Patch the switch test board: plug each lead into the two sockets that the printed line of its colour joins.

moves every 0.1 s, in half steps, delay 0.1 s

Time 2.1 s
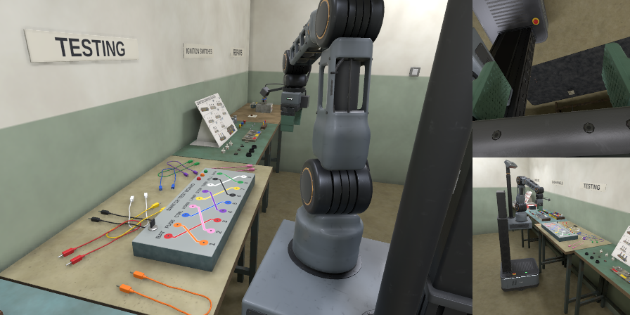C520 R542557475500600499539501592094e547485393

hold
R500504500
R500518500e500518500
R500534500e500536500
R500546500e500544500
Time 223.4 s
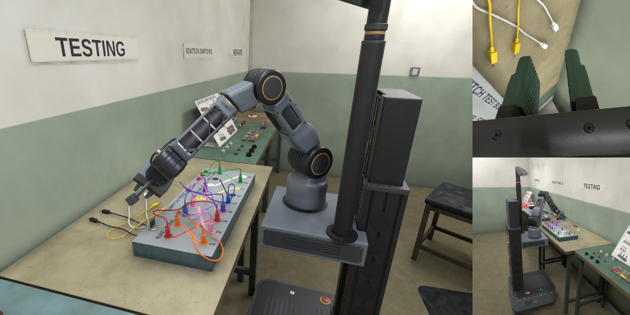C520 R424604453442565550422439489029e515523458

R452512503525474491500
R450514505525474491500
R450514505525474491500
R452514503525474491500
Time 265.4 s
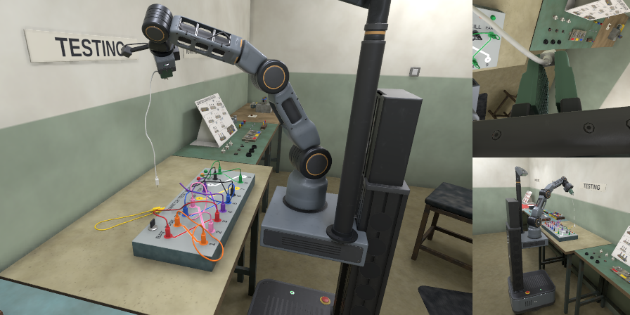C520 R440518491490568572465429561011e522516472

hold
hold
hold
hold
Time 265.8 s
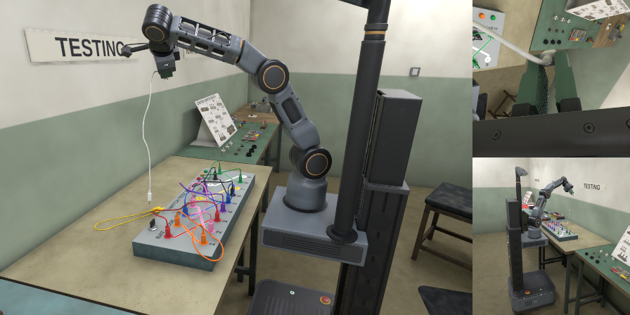C520 R440518491490568572465429561011e522516472

hold
hold
hold
hold
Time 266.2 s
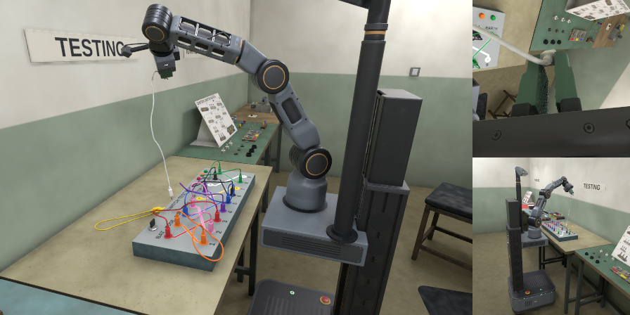C520 R440518491490568572465429561011e522516472

hold
hold
hold
hold
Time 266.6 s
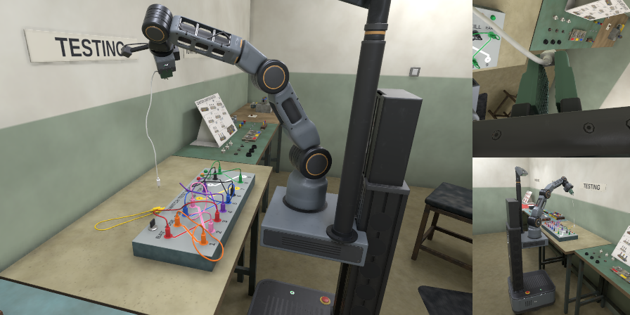C520 R440518491490568572465429561011e522516472

hold
hold
hold
hold
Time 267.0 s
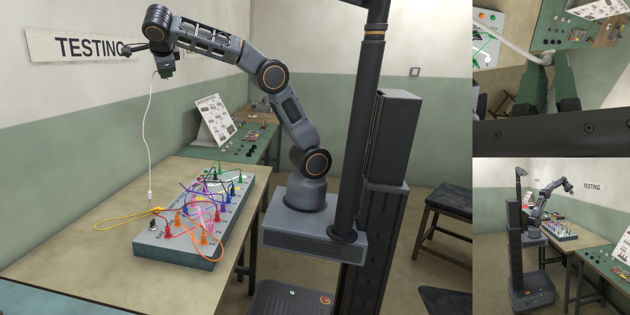C520 R440518491490568572465429561011e522516472

hold
hold
hold
hold
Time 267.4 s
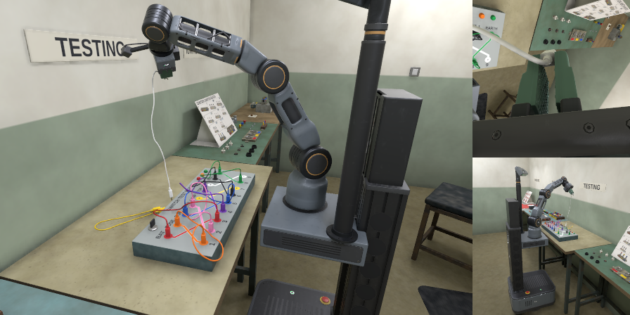C520 R440518491490568572465429561011e522516472

hold
hold
hold
hold
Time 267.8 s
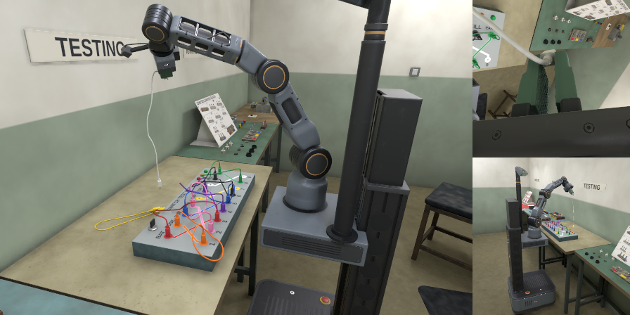C520 R440518491490568572465429561011e522516472

hold
hold
hold
hold
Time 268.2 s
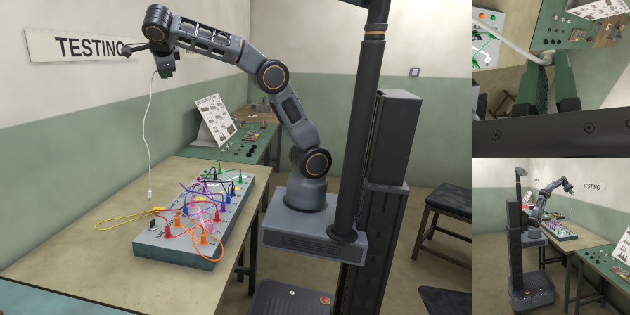C520 R440518491490568572465429561011e522516472

hold
hold
hold
hold
